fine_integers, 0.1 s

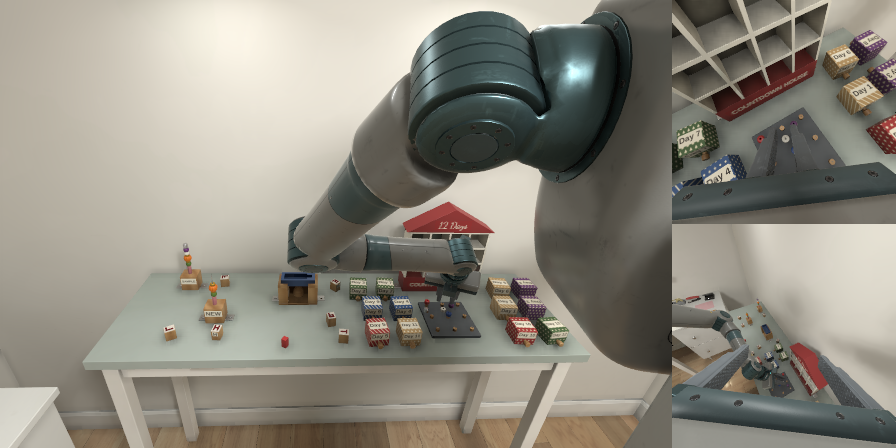R 541 -34 598, 23 73 -65, 91 -40 -13, 128. L 566 86 58, 53 -12 -84, -22 -98 0, 24. Base. Camera -265 318 662, 90 11 -43, 13 -99 4
54137,-3367,59792,-20821,-12749,-8449,12800,56615,8562,5752,29364,-3213,8737,2407,0,0,0

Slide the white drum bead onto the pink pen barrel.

54149,-3369,59789,-20827,-12747,-8433,12800,56677,8550,4205,29367,-3213,8736,2408,4,3,-4
